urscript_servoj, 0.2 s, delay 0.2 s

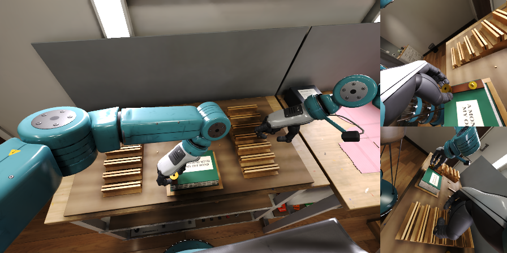R joints 101 86 -114 119 108 -44 -47, 369 -314 944, 0 0 -100, 41 91 0, 15, tips 17 26 106, 17 68 108, 6 44 75. L joints 78 -10 -99 76 87 -115 -158, 341 -11 891, 0 0 -100, 36 -93 0, 22, tips 15 -28 124, 24 -64 125, 7 -66 126. Torso joints 334. Base. Head -12 52. Camera 132 -15 1383, 60 -13 -79, -20 -98 0
servoj([1.7570, 1.5031, -1.9889, 2.0721, 1.8845, -0.7657, -0.8119]) # right
rq_move(214) # right
set_thumb([0.017, 0.026, 0.106]) # right
set_index([0.017, 0.068, 0.108]) # right
set_middle([0.006, 0.044, 0.075]) # right
servoj([1.3614, -0.1752, -1.7252, 1.3342, 1.5252, -2.0100, -2.7503]) # left
rq_move(196) # left
set_thumb([0.015, -0.028, 0.124]) # left
set_index([0.024, -0.064, 0.125]) # left
set_middle([0.007, -0.066, 0.126]) # left
set_torso([0.334])
set_base([0.000, 0.000, 0.0000])
set_head([-0.2063, 0.9068])

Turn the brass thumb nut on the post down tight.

rq_move(213) # right
set_middle([0.006, 0.044, 0.074]) # right
servoj([1.3034, -0.0359, -1.5758, 1.2535, 1.7501, -1.8284, -2.1363]) # left
rq_move(187) # left
set_thumb([0.015, -0.027, 0.124]) # left
set_index([0.024, -0.068, 0.125]) # left
set_middle([0.007, -0.067, 0.126]) # left
set_head([-0.2081, 0.9062])
